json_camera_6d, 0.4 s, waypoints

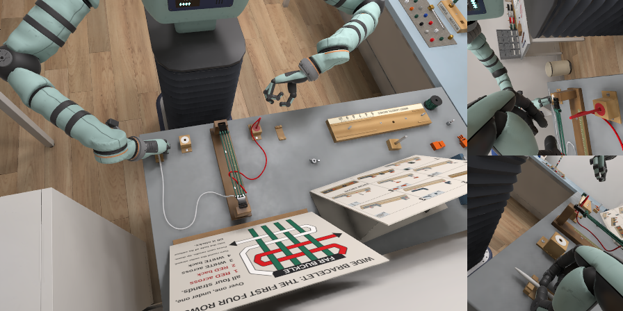R -229 -12 842, -16 23 96, 96 -17 20, 0, tips 15 32 90, 16 43 92, 6 37 57. L 121 -142 788, -25 90 36, 96 27 1, 7, tips 15 -25 90, 15 -53 91, 5 -36 62. Base. Camera 1596, 12 -39 -91
{"right": {"position": [-0.229, -0.012, 0.842], "rotation": [-0.214, -0.958, 0.191, 0.963, -0.175, 0.203], "gripper": 0.000, "thumb": [0.015, 0.032, 0.090], "index": [0.016, 0.043, 0.092], "middle": [0.006, 0.037, 0.057]}, "left": {"position": [0.121, -0.142, 0.788], "rotation": [0.083, -0.352, 0.932, 0.964, 0.266, 0.014], "gripper": 0.007, "thumb": [0.015, -0.025, 0.090], "index": [0.015, -0.053, 0.091], "middle": [0.005, -0.036, 0.062]}, "base": [0.000, 0.000, 0.000]}

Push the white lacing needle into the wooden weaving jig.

{"right": {"position": [-0.228, -0.015, 0.836], "rotation": [-0.214, -0.958, 0.191, 0.963, -0.175, 0.203], "gripper": 0.001, "thumb": [0.016, 0.042, 0.084], "index": [0.018, 0.032, 0.085], "middle": [0.006, 0.037, 0.053]}, "left": {"position": [0.123, -0.140, 0.787], "rotation": [0.113, -0.414, 0.903, 0.966, 0.260, -0.001], "gripper": 0.007, "thumb": [0.015, -0.025, 0.090], "index": [0.015, -0.053, 0.091], "middle": [0.005, -0.036, 0.062]}, "base": [0.000, 0.000, 0.000]}
